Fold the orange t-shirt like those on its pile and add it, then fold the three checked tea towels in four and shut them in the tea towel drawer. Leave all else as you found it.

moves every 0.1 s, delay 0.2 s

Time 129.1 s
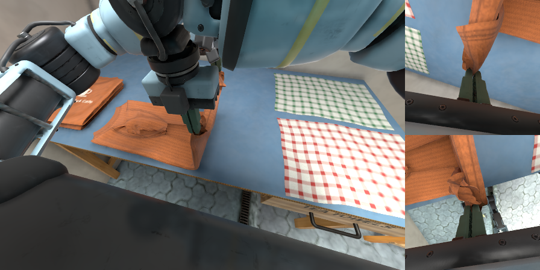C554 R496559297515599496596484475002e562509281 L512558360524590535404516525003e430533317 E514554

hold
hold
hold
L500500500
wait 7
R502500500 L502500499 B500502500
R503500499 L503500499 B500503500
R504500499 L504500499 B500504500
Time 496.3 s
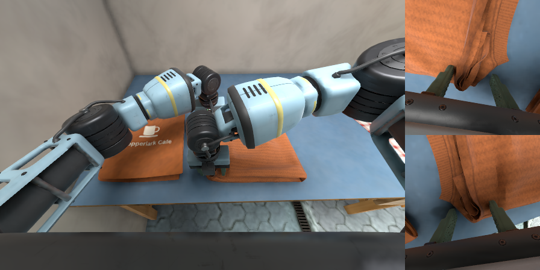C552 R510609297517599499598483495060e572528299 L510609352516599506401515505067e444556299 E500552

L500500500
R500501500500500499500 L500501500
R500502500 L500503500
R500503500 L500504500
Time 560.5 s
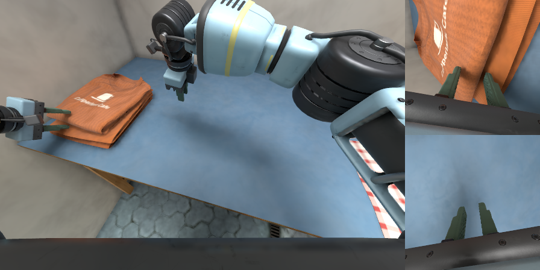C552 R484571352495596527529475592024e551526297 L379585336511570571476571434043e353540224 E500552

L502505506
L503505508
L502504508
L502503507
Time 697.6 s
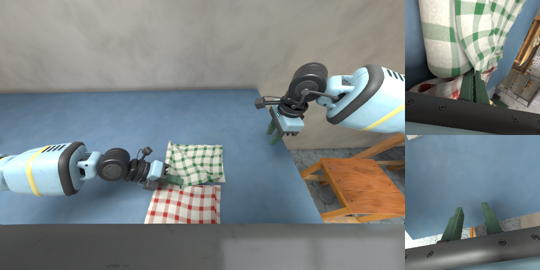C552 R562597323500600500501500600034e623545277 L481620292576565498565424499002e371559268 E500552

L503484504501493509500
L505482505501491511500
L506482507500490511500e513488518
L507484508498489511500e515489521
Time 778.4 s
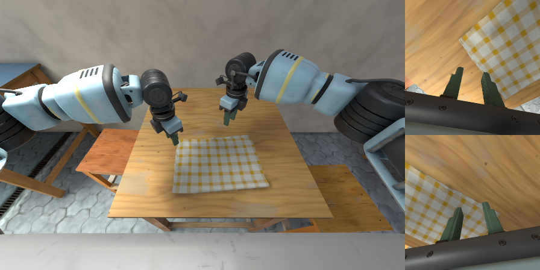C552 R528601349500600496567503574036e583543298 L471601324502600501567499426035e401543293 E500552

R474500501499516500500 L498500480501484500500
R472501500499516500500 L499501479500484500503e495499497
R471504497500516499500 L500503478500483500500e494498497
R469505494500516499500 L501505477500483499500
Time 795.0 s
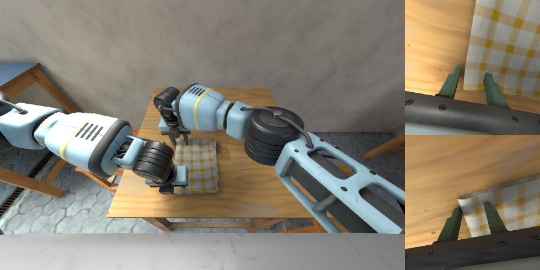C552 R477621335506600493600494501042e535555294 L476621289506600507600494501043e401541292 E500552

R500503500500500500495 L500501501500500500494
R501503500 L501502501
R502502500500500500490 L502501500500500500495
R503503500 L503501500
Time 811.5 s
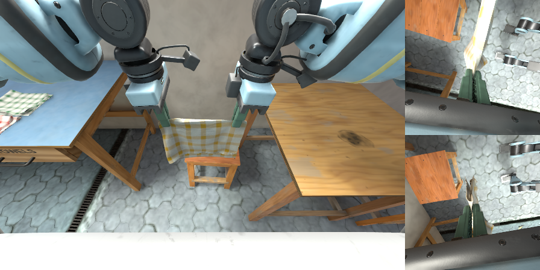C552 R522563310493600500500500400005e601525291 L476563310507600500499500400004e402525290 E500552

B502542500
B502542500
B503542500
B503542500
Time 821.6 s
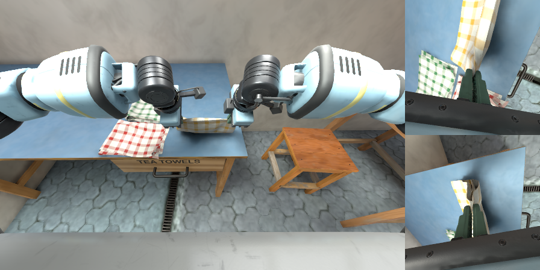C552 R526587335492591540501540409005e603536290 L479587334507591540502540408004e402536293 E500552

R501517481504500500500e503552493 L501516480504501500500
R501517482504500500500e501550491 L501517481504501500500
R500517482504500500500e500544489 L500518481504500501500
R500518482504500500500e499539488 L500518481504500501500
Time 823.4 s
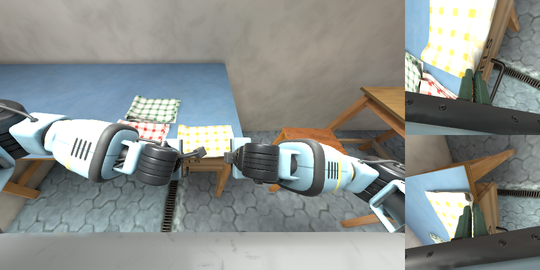C552 R526608312493584554501555416005e605579278 L480608312506583555501555416005e402549293 E500552

R500501493e499508495 L499502492500499500500
R500501496501500500500 L500502495
R500501498 L500501498500500500500
hold
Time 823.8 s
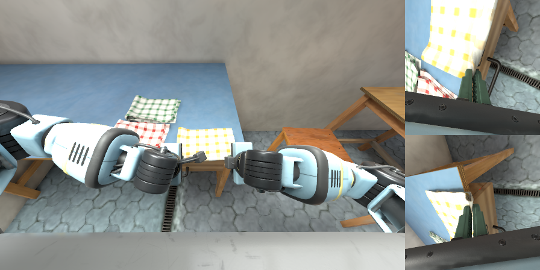C552 R526608309492583555501555417005e605582276 L480608309506583555501555417004e402550293 E500552

R500500500
hold
R500500501500500500515 L500500501500500500516
R501498503499500500500 L500498503501500500500
R501496505 L500496506
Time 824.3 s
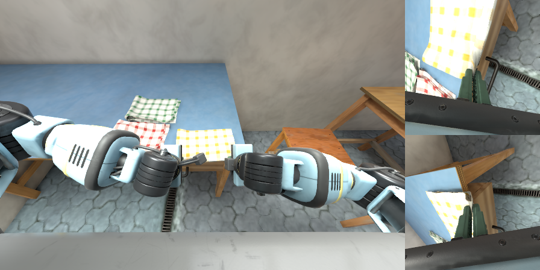C552 R526609308492582556501556417005e604582275 L480609308506583555501555417004e402550293 E500552

R500497505
R500499501500500500503 L501498501
R500499493498500500500 L501498494498500500500
R500497486495500500504 L500497486496500500506
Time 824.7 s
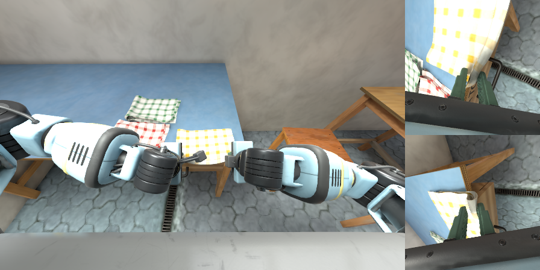C552 R526608310492583555501555417020e604582276 L480608309506583556501556417020e402549293 E500552

R500495480492500500500e494506501 L500498480494500500500
R500494478490500499500e491510500 L500500477494500501508
R500495482490500499500e491509500 L499502478
R500494488491500500504e493504501 L497505482500499502500
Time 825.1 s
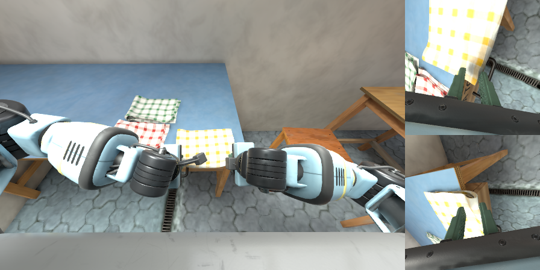C552 R526606305492586550501550413027e603583276 L480606304506585552501552414026e402549293 E500552

R501494492493500500500e496502501 L492513485503499502500
R502494496495500500500e498500501 L488519488505499502503
R502495498496500500500e499499502 L485523491506499502500
R502495498497500500500e499499502 L484525494506499503500
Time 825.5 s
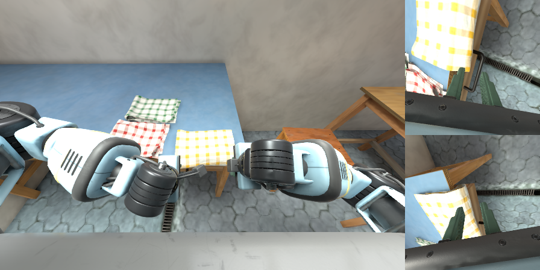C552 R526604299492592538501538408031e600585276 L478609296504586551500551414029e404552293 E500552

R501495499498500500500 L485524499508499502500
R501495499498500500503 L486522502509499501500
R501496499498500500500 L486521503509499500500e495512494
R501497499498500500500 L487521503509500500500
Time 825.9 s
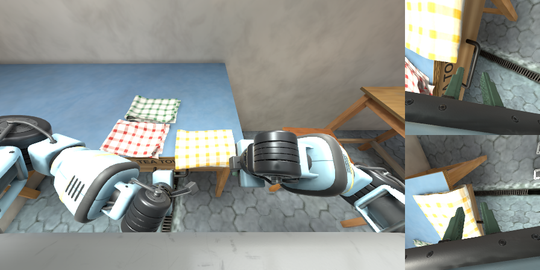C552 R527601298492594534501534406031e600584277 L472619294500581559500559419032e403559291 E500552

R501498500498500500500 L490517503508501500500
R500498500 L493512502506500500500
R500499500 L496506501
hold
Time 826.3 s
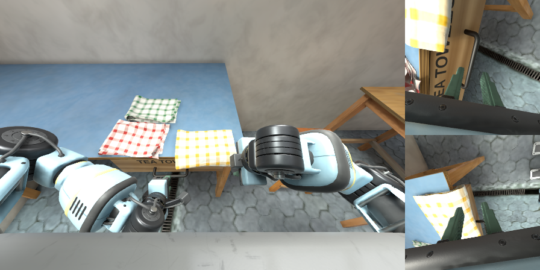C552 R528600298492595531501531405034e600584277 L466628295500572569500569428032e401564289 E500552

hold
hold
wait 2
L500503503
L500506506
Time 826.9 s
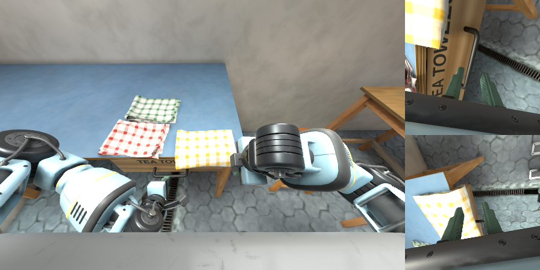C552 R528600298492595531501531405034e600584277 L465629295500570571501571430032e400565288 E500552

L500509510
L500511512500501500500
L500512513
L500512513
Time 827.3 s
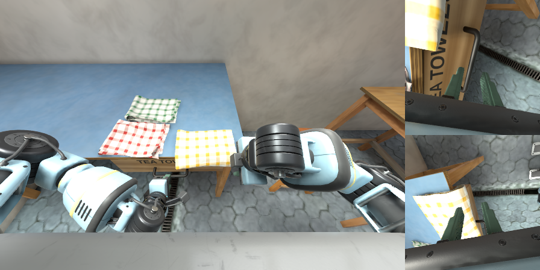C552 R528600298492595531501531405034e600584277 L465632299500570571500571430032e400566288 E500552

L501512513e502499502
L500511513
L500509511
L500506507
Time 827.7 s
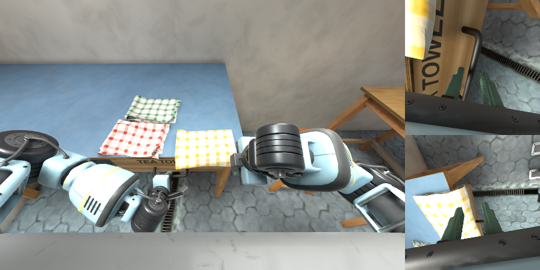C552 R528600298492595531501531405034e600584277 L466637304500570571500571430032e400566288 E500552

L501503503
L500501501
hold
L499500500500500500468
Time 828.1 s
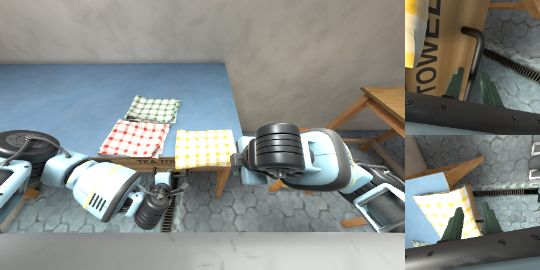C552 R528600298492595531501531405034e599584277 L466640307500570571500571430032e400566288 E500552

L500500500
hold
hold
hold
hold
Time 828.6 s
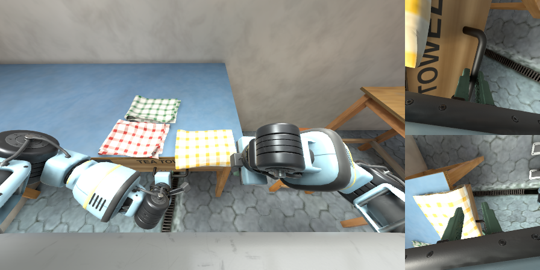C552 R528600298492595531501531405034e600584277 L466639307500570571500571430012e400566288 E500552

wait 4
L500501497
L500501493
L500501488
L500501482
L500501478
L500501477
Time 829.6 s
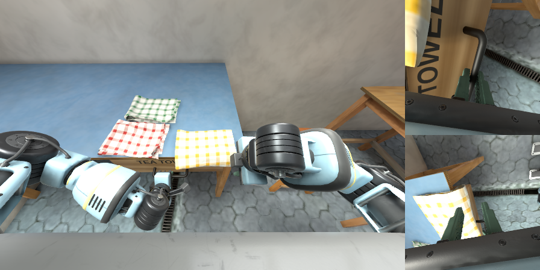C552 R528600297492595530501531405034e599584277 L465639306500570572501572430012e400566287 E500552

L500501477498501501500
L500501478
L500501477
L500501477
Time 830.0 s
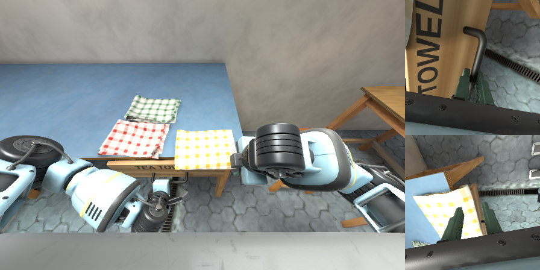C552 R528600297492595530501531405034e599584277 L465639300500570572501572430012e400569286 E500552

L500501477
L500501477
L500501478
L500501477
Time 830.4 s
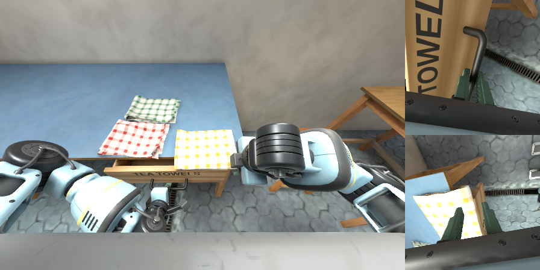C552 R528600297492595531501531405034e599584277 L466639293500570572501572430012e401573285 E500552

L499501477
L499501477
L499501478
L499500478
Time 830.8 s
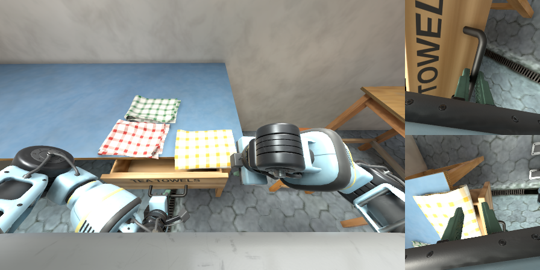C552 R528600297492595530501531405034e599584277 L466639287500570572501572430012e402577284 E500552

L499500477
L499500477
L499500479
L499500483
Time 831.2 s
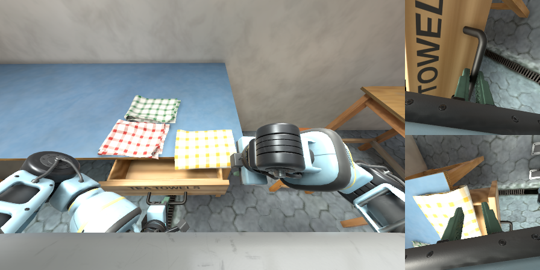C552 R528600297492595530501531405034e599584277 L466639280500570572501572430012e404581282 E500552

L499500487
hold
hold
hold
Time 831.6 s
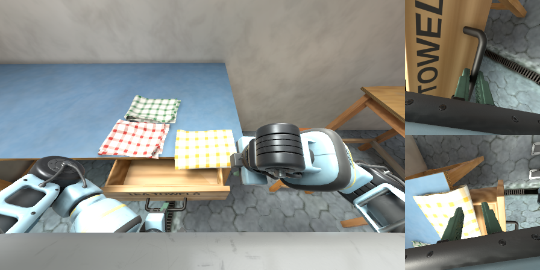C552 R528600297492595531501531405034e599584277 L466639276500570572501572430012e405584281 E500552

hold
B498500500
B497500500
B495500500
B493500500
B491500500
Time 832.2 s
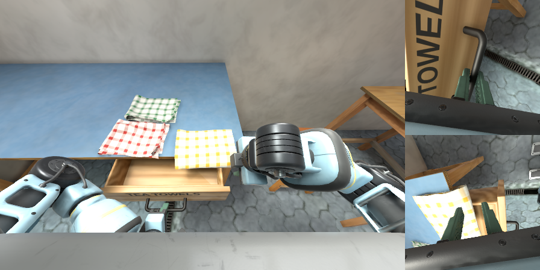C552 R528600297492595530501531405034e599584277 L466639276500570572501572430012e405584281 E500552

B490500500
B489500500
B488500500
B486500500
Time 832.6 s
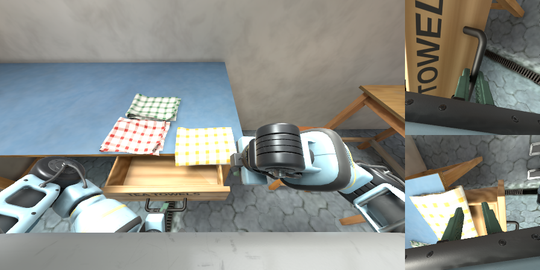C552 R528600297492595530501531405034e599584277 L466639276500570572501572430012e405584281 E500552

B485499500
B485499500
B484500500
B484500500
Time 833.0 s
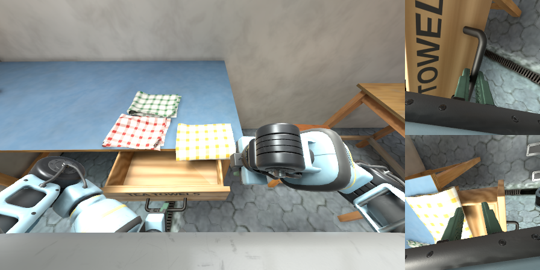C552 R528600297492595530501531405034e600584277 L466639276500570572501572430012e405584281 E500552

B484500500
B483500500
B483500500
B484500500
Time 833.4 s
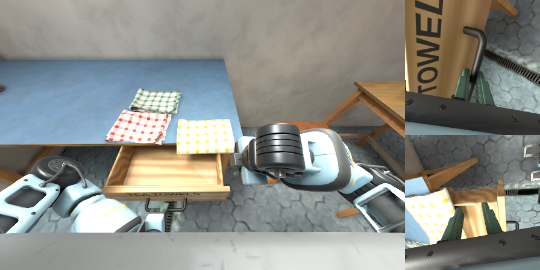C552 R528600298492595531501531405034e599584277 L466639276500570572501572430012e405584281 E500552

B485500500
B485500500
B486500501
B487500501
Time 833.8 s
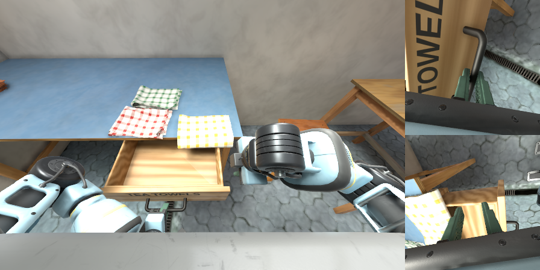C552 R528600298492595531501531405034e599584277 L466639276500570572501572430012e405584281 E500552

B488500500
B489500500
B491499500
B492499500
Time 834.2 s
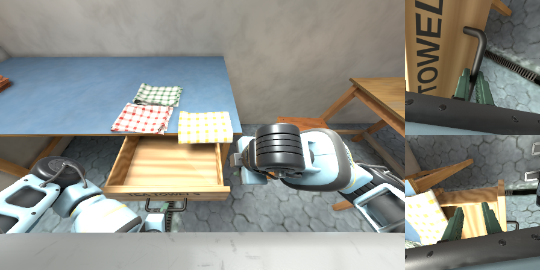C552 R528600297492595531501531405034e599584277 L466639276500570572501572430012e405584281 E500552

B494500500
B496500500
B497500500
hold
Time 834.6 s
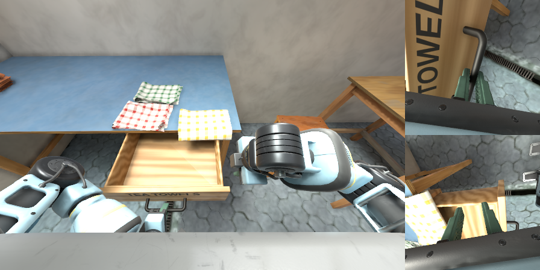C552 R528600298492595531501531405034e599584277 L465639276500570571501571430012e405584281 E500552

hold
hold
L500500500500500500500
hold
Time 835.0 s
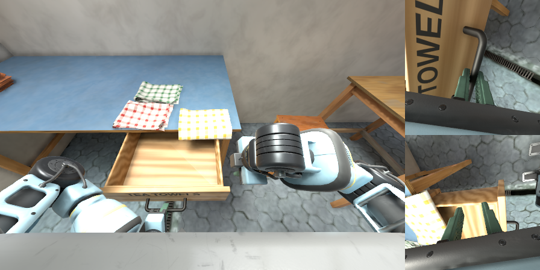C552 R528600298492595531501531405034e599584277 L466639276500570571501571430012e405584281 E500552

B498500500
B497500500
B495500500
B494500500
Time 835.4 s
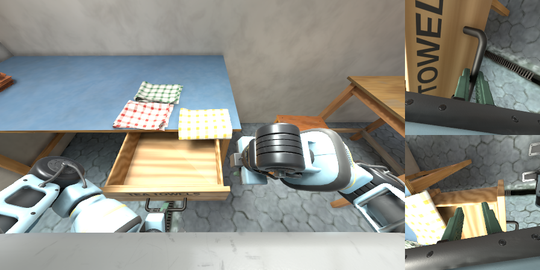C552 R528600297492595531501531405034e599584277 L466639276500570572501572430012e405584281 E500552

B492500500
L500500498500500500500 B502500500
hold
hold
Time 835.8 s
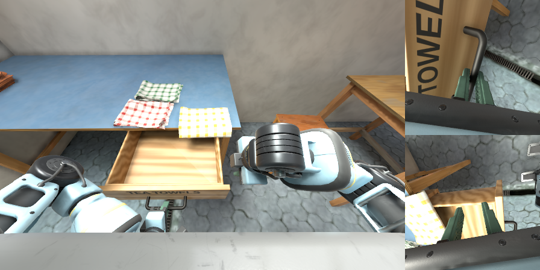C552 R528600298492595531501531405034e599584278 L466639277500569572501572431012e405583281 E500552

hold
hold
hold
hold
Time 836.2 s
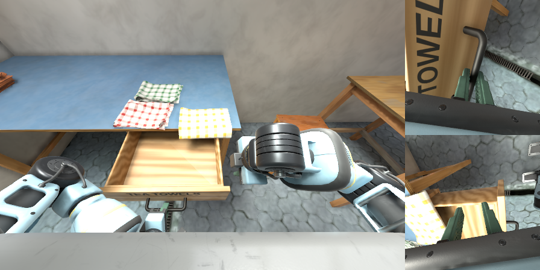C551 R528600298492595531501531405034e599584278 L466639276500570571501571430012e405584281 E500552

hold
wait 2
L500500500500500500500
hold
hold
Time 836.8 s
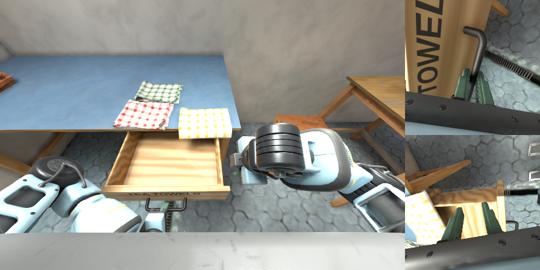C552 R528600298492595531501531405034e599584278 L466639276500570571501571430012e405584281 E500552

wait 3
B498500500
B497500500
B495500500
B494500500
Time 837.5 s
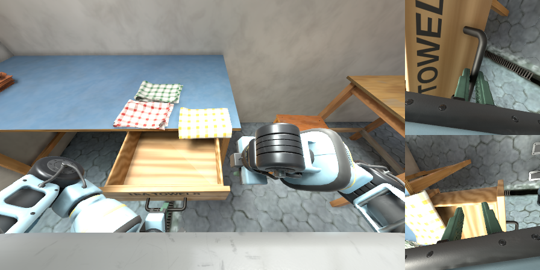C552 R528600297492595531501531405034e599584277 L466639276500570572501572430012e405584281 E500552

B492500500
B491500500
B490500500
B490500500
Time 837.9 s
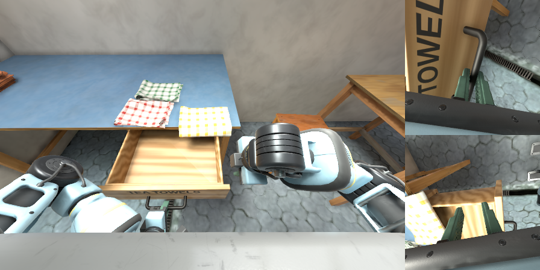C552 R528600297492595530501531405034e599584278 L466639277500569572501572431012e405583281 E500552

B490500500
B490500500
B490500500
B490500500
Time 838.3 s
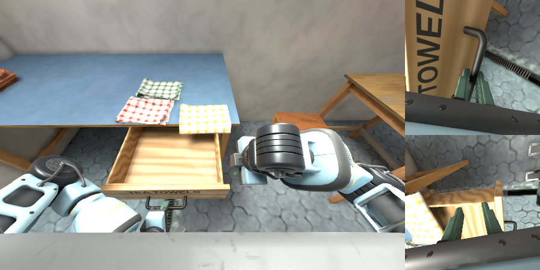C552 R528600297492595530501531405034e599584278 L466639278500569572501572431012e405583281 E500552

B491500500
B492500500
B493499500
B495499500
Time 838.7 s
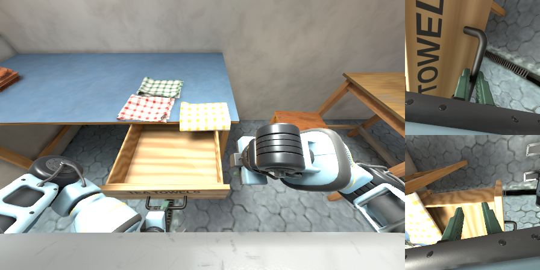C552 R528600298492595531501531405034e599584278 L466639278500569572501572431012e405583281 E500552

B496500500
hold
hold
B497500500
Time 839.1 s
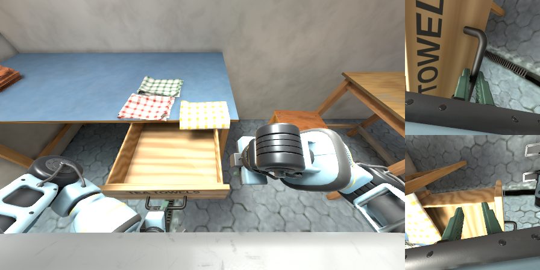C552 R528600297492595531501531405034e599584277 L465639278500569572501572431012e405583281 E500552

B494500500
B491500500
B488500500
B487500500
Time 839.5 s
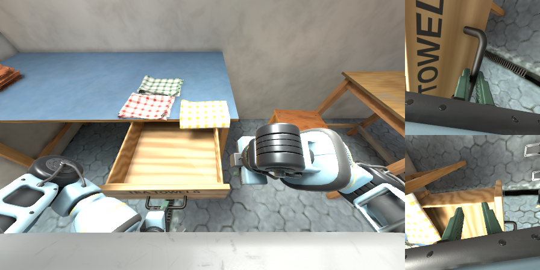C552 R528600297492595530501531405034e599584277 L466639278500569572501572431012e405583281 E500552

B487500500
B489500500
B492500500
B495500500
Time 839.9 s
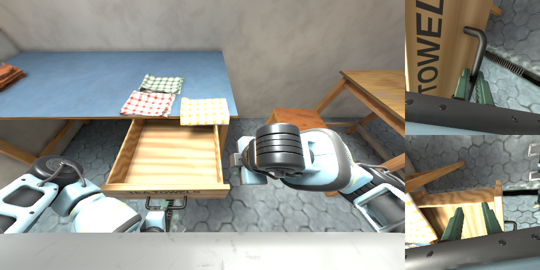C552 R528600298492595531501531405034e599584278 L466639278500569572501572431012e405583282 E500552

hold
hold
hold
Re498504498 L500500500500500500500
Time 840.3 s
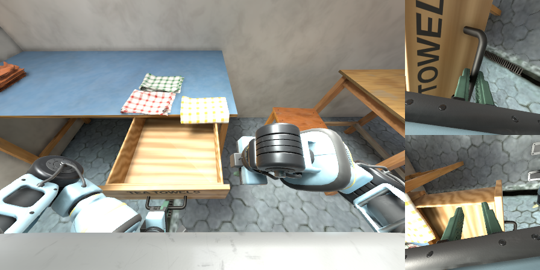C552 R528600298492595531501531405034e599584277 L466639278500569572501572431012e405583281 E500552

hold
hold
hold
L500500500499501500516e497501498
